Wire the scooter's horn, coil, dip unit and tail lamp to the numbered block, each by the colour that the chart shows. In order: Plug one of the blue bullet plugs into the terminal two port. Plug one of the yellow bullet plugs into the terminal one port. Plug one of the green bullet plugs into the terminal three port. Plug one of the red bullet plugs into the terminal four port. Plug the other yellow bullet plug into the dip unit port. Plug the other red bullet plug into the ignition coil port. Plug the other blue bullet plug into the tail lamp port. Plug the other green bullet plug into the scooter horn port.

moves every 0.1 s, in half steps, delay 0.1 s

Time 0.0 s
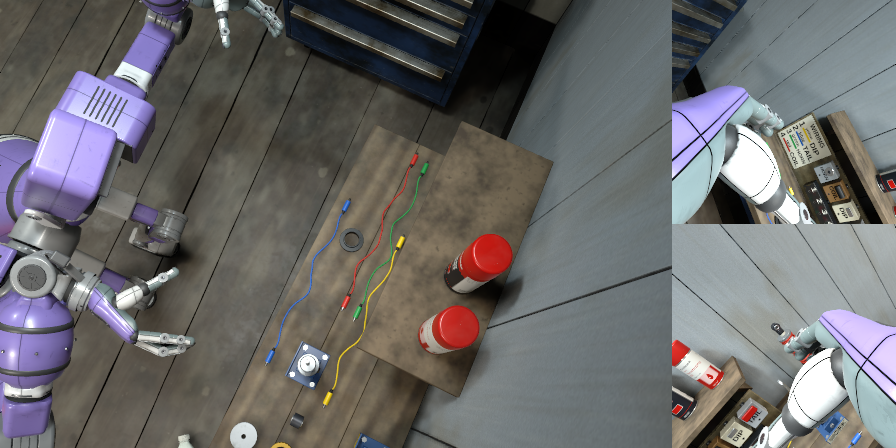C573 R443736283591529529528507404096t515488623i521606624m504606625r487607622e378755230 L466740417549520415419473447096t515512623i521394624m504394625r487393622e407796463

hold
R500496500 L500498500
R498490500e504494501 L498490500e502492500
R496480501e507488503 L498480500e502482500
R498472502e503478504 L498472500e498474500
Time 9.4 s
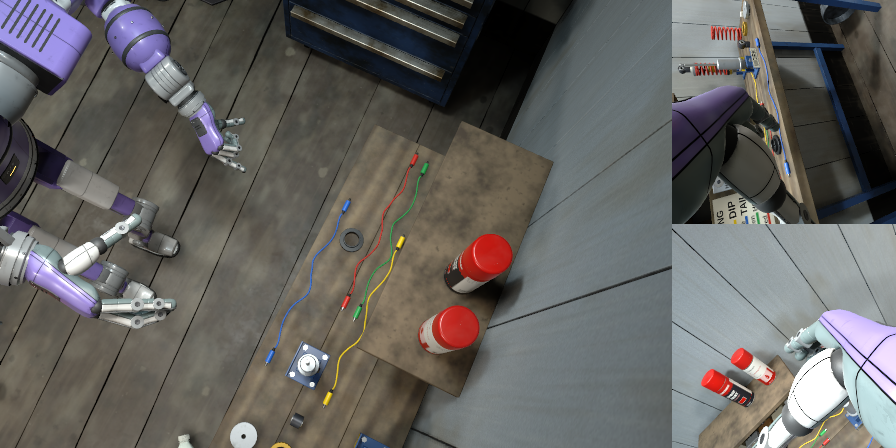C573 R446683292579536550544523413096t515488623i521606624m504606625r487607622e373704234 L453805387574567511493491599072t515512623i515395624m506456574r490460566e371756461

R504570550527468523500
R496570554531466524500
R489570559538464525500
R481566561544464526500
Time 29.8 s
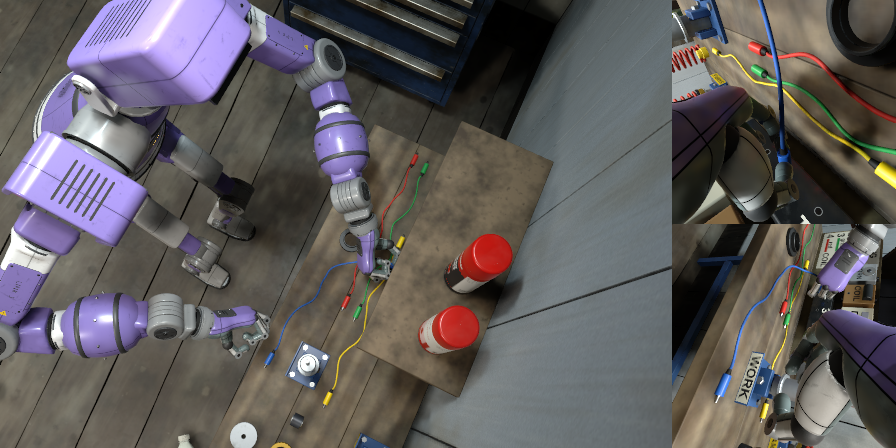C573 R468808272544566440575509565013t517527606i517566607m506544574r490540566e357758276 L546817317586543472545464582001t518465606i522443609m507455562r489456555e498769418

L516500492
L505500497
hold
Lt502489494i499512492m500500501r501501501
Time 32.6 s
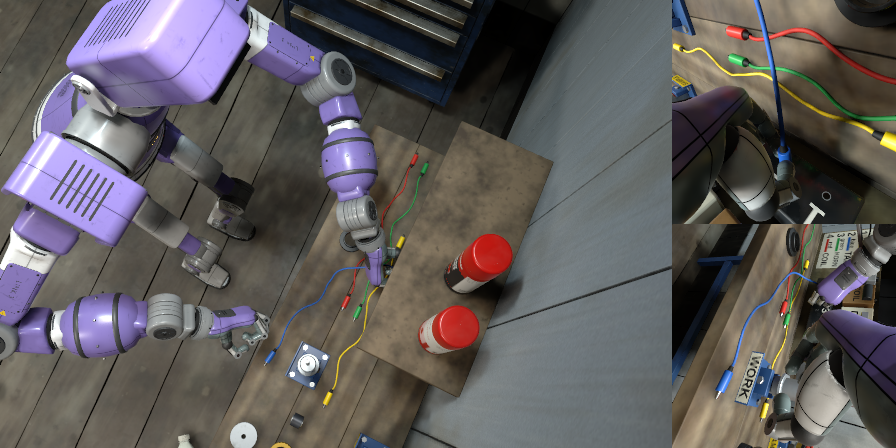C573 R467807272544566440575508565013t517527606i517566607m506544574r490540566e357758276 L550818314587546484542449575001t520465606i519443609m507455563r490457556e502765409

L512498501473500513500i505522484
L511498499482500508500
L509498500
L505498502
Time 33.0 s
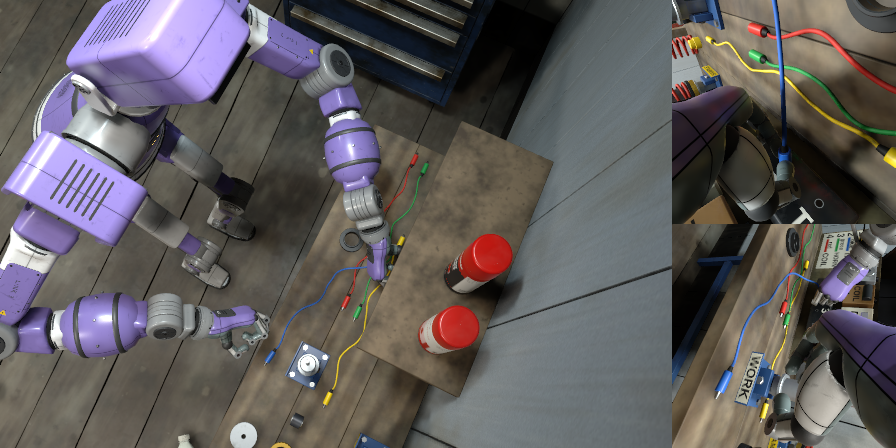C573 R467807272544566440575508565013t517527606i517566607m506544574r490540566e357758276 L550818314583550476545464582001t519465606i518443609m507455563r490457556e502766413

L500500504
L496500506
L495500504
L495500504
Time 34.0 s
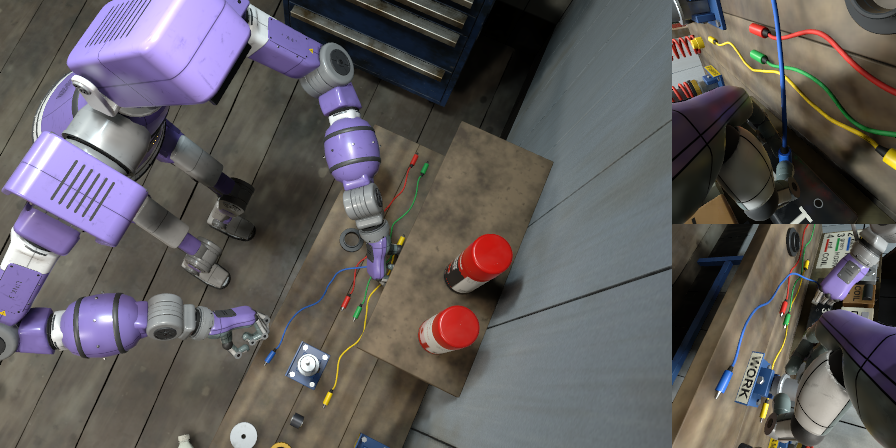C573 R467808272544566440575508565013t517527606i517566607m506544574r490540566e357758276 L550818314583549476545464582001t519464607i518443609m507455563r490457556e502766413

Lt500502500i500499500
Li500498500
Lt500503500i500498500
Lt500506500i499494499m500501502r500501501
Lt499507500i499491498m500501505r500501505
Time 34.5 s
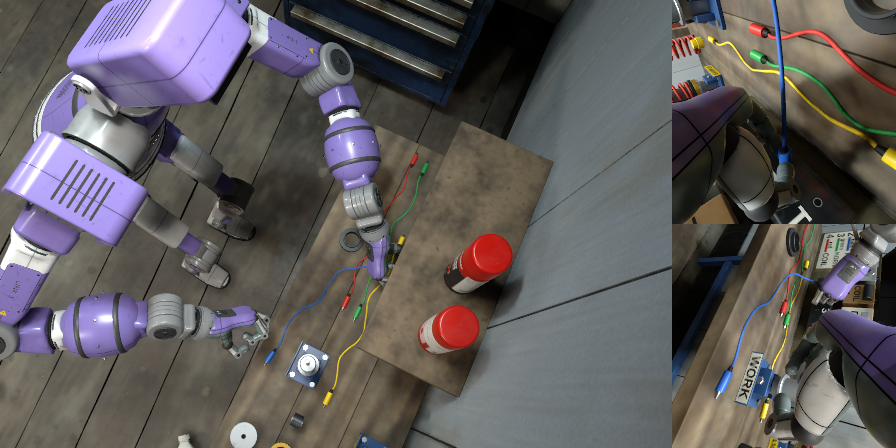C573 R468808272544566440575508565013t517527606i517566607m506544574r490540566e357758276 L550818315584549476545464582005t519467607i518439610m507455563r490457556e502766413

Li499493498m500500506r500501505
Lt499502500i500498499m500500506r500501505
Lm499500505r500501505
Lm499501505r500501504
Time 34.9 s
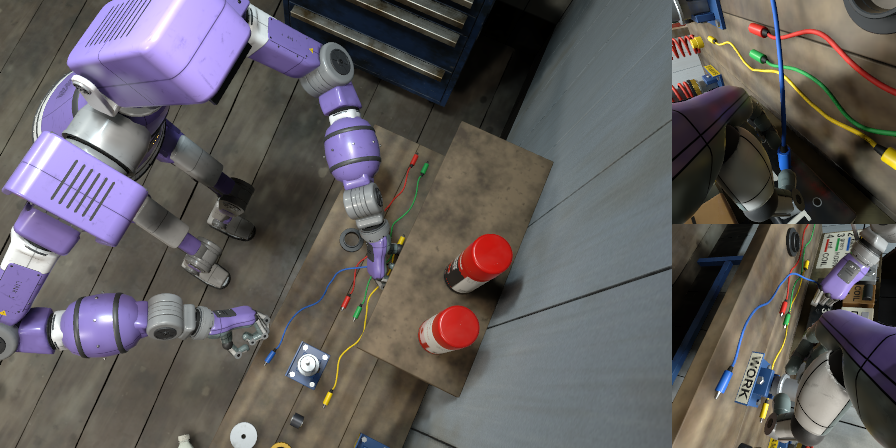C573 R468808272544566440575509565013t517527606i517566607m506544574r490540566e357758276 L550818315584549476545464582014t518473606i517432608m507455570r490459562e502766413

Lr500501503
hold
hold
L484486508
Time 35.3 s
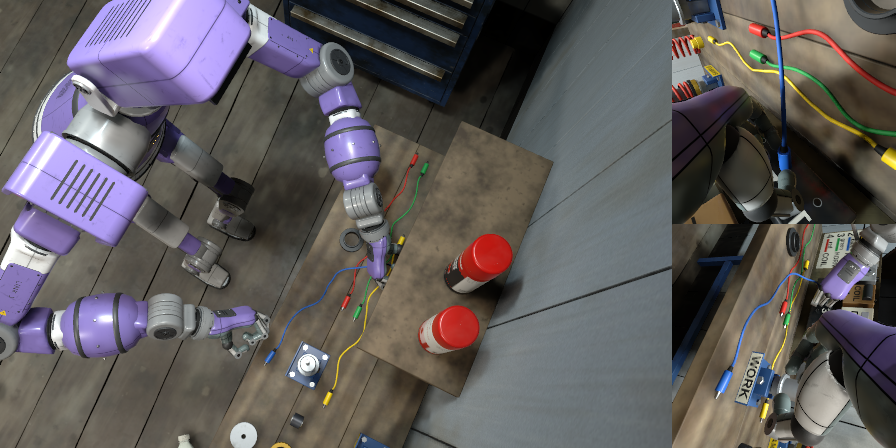C573 R468808272544566440575509565013t517527606i517566607m506544574r490540566e357758276 L550818315583549476545464582014t518473606i517433608m506456574r490460566e502766413

L468472517500498500500t499503500i499497500
L465470525496492500500t499505500i499496500
L472478526494484501500
L486490526491476500500i500498500
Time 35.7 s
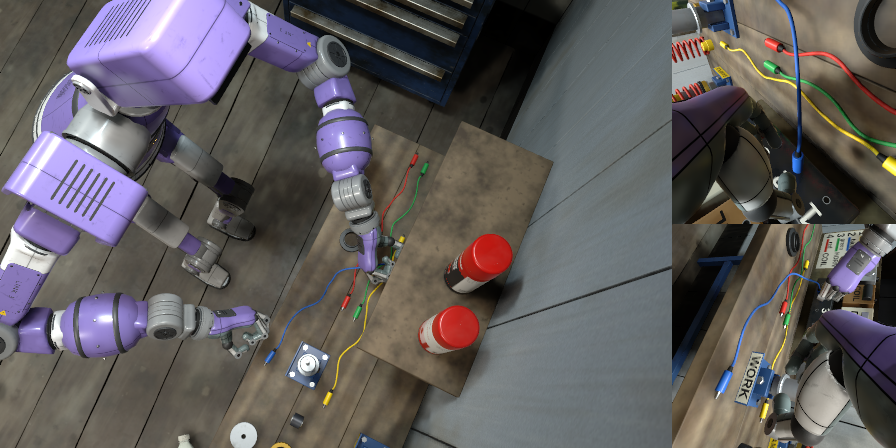C573 R467808272544566440575508565013t517527606i517566607m506544574r490540566e357758276 L543812320585549480540466585020t517477606i517429608m506456574r490460566e498769420

L496500526487468500500
L499504527485466500500
L502504528484466499500
L502504528486464498500
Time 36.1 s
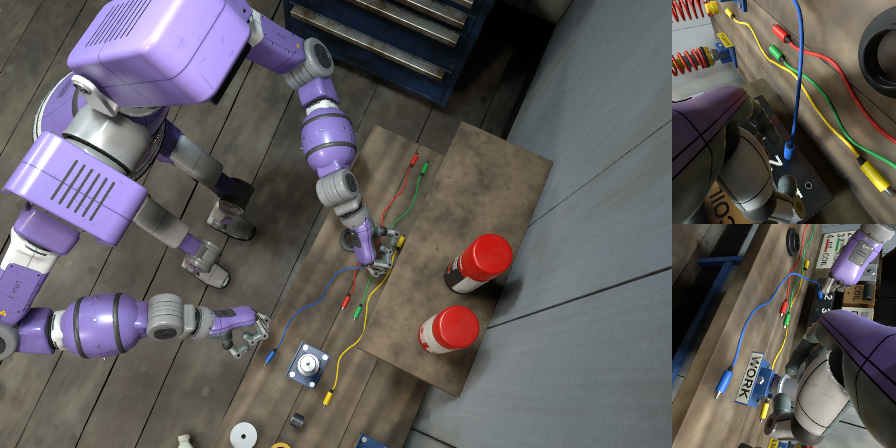C573 R468808272544566440575508565013t517527606i517566607m506544574r490540566e357757276 L543812326588548495518477596021t517478607i517428608m506456574r490460566e488777422

L500506529487464500500
L503506525487466500500
L506508523486466498500
L514510520486466498500
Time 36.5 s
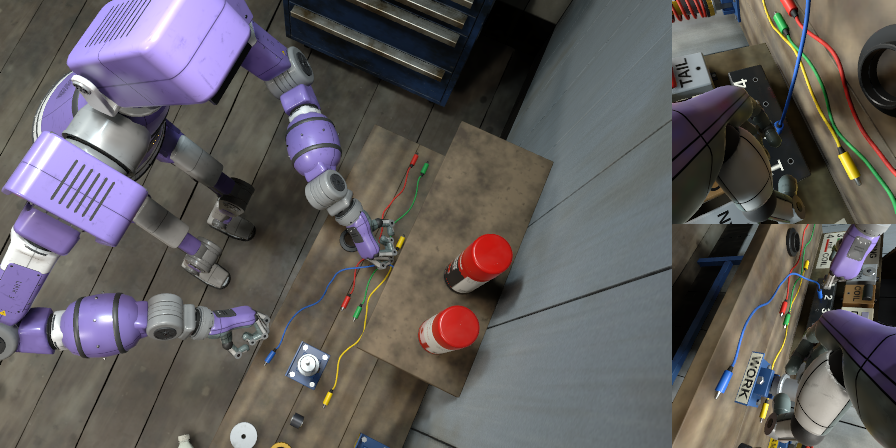C573 R468808272544566440575509565013t517527606i517566607m506544574r490540566e357757276 L544814333586549514492487599021t517478607i517428608m506456574r490460566e478784420

L521514517487466500500
L528518513487468500500
L529518511488472499500
L523514507491478500500
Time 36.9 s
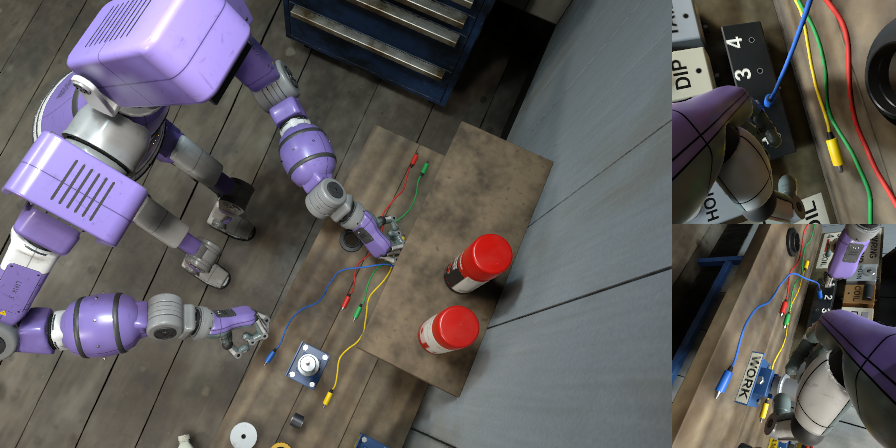C573 R468808272544566440575509565013t517527606i517566607m506544574r490540566e357758276 L550817337581551529468497595021t517478607i517428608m506456574r490460566e472787413

L515510504494484501500
L507504501497492499500
hold
L500500500
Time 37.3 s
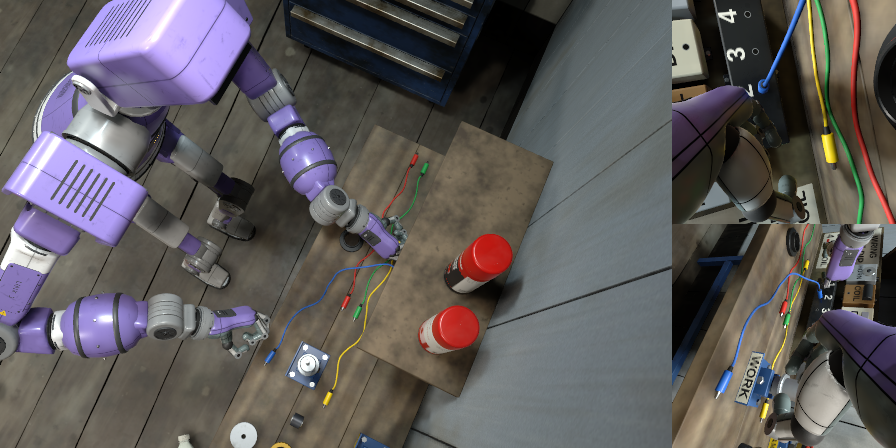C573 R468808272544566440575508565013t517527606i517566607m506544574r490540566e357758276 L552819337579551533461500592021t517478607i517428608m506456574r490460566e471787410

hold
L500504500
L500524500500502500500
L500544500
L500548500500502500500
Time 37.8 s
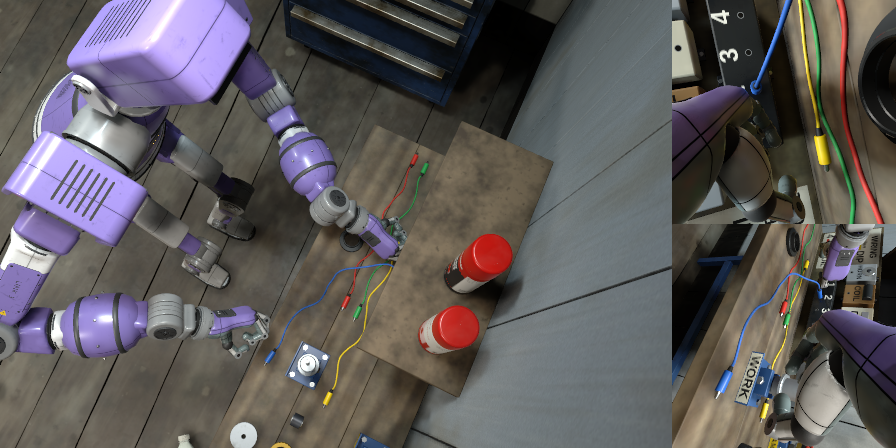C573 R468808272544566440575509565013t517527606i517566607m506544574r490540566e357758276 L552824337579551533462500593021t517478607i517428608m506456574r490460566e470788409

L499538498
L499534498
L500528500
L500516500
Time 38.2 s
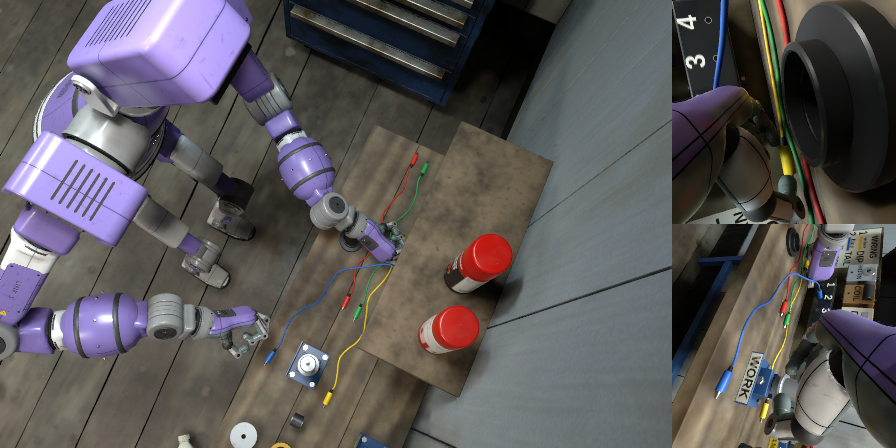C573 R468808272544566440575509565013t517527606i517566607m506544574r490540566e357758276 L552831337580551532463500593021t516478606i517428608m506456574r490460566e469788407

hold
hold
Lt501497500i500503500
Lt502495500i501505500
hold
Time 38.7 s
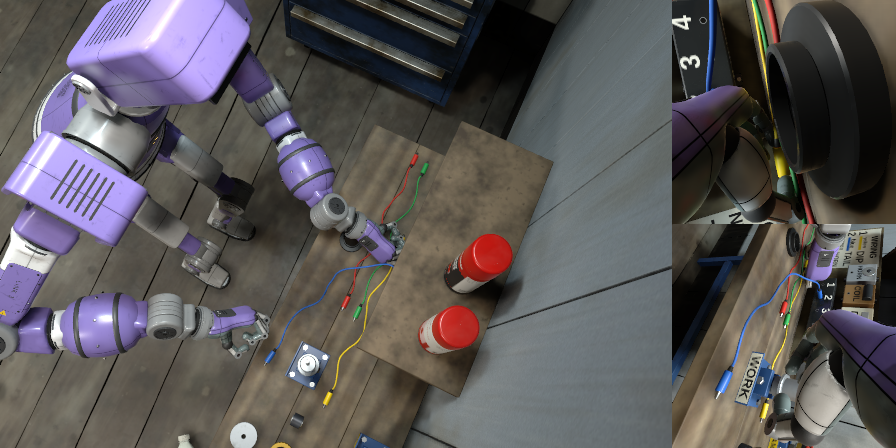C573 R467808272544566440575509565013t517527606i517566607m506544574r490540566e357758276 L552831337580551532463500593020t516477606i517429608m506456574r490460566e469788407

Li501505500
Li501505500
Lt501498500i500505500
Lt501497500i500506500
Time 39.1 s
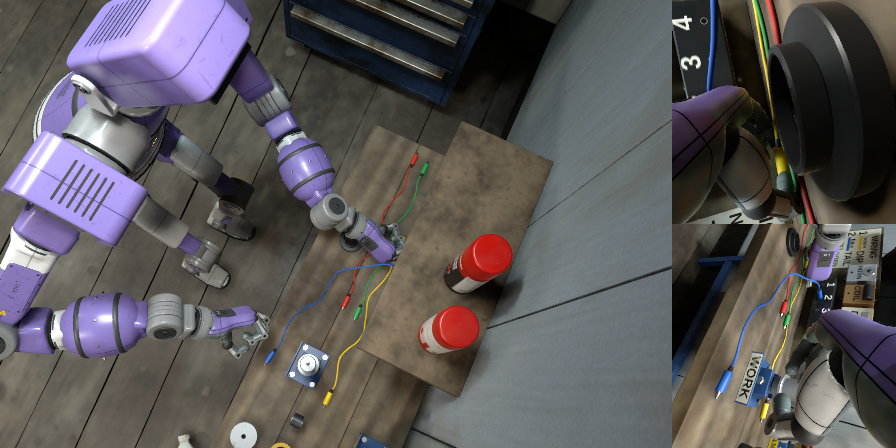C573 R467808272544566440575508565013t517527606i517566607m506544574r490540566e357758276 L552831337580551532463500593014t516474606i517433608m506456574r490460566e469788407

Lt501497500i501506499
Lt501497500i501506499
Lt501497500i501506499
Lt501497500i501506499
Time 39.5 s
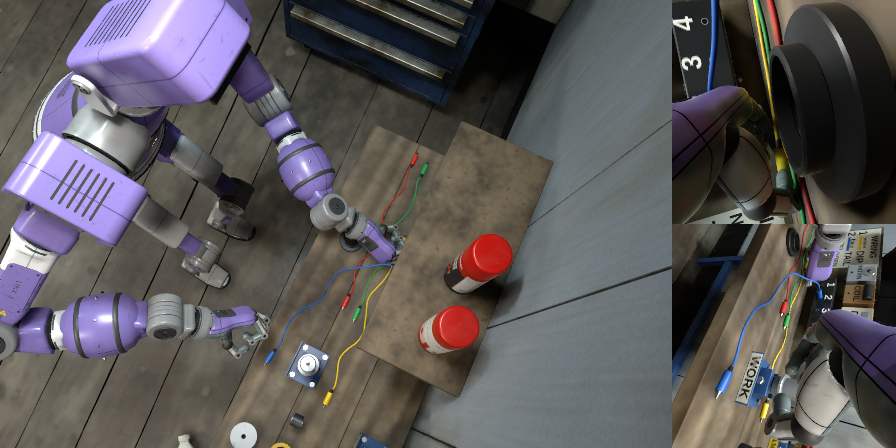C573 R467808272544566440575508565013t517527606i517566607m506544574r490540566e357758276 L552831337580551532463500593010t516471606i518437608m506457574r490460566e469788407

Lt501497500
Lt501502500i501506500
hold
Li501506500
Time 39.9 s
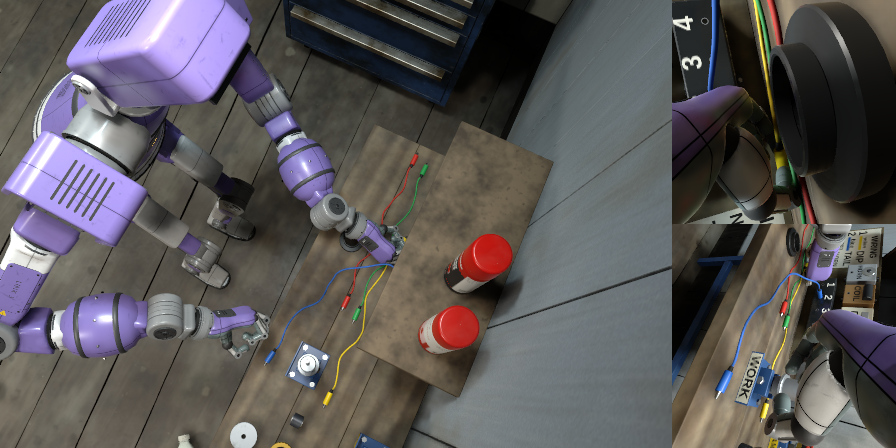C573 R467808272544566440575508565013t517527606i517566607m506544574r490540566e357758276 L552831337580551532463501593007t517470606i518440609m506457574r490460566e469788407

Li501507499
hold
Li501507499
Lt501491496i502509494m500500499r500500499
